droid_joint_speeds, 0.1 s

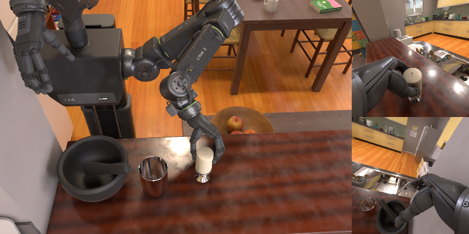R joints 163 7 -109 71 127 -81 84, 416 63 1487, 12 37 -92, 96 -28 1, 81, tips 13 -10 103, 18 89 104, 3 90 105, -11 90 102, -24 88 86. L joints 6 127 4 134 72 -70 145, 447 370 1210, 55 -12 -82, -23 -97 -1, 37, tips 13 -15 105, 18 -65 106, 3 -65 105, -10 -58 102, -23 -59 92. Torso joints 773. Camera 895 268 1872, -67 4 -74, 5 100 0

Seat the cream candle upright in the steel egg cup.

[0.00, 0.00, 0.00, 0.00, 0.00, 0.00, 0.00, 0.00, 0.000, 0.000, 0.000, 0.000, 0.000, 0.000, 0.000, 0.000, 0.000, 0.000, 0.000, 0.000, 0.000, 0.000, 0.000, 0.00, 0.00, 0.00, 0.00, 0.00, 0.00, 0.00, 0.50, 0.006, 0.013, 0.000, 0.002, -0.021, -0.002, -0.001, -0.019, -0.003, 0.000, -0.023, 0.001, -0.001, -0.021, 0.000, 0.000]
